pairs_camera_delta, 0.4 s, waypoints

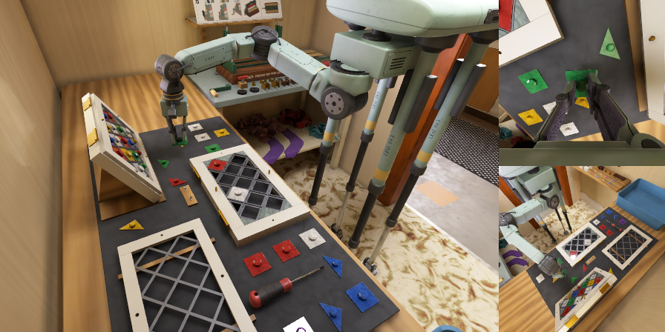R -253 -107 1004, -3 79 61, -99 4 -11, 20. Base. Camera 622, 3 -79 -61

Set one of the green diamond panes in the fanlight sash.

position x=+129 y=+49 z=-59 rotation rx=-0.7 ry=+12.2 rz=+8.7 grip=-20 | base forward=+0 left=+0 turn_left=+0.0
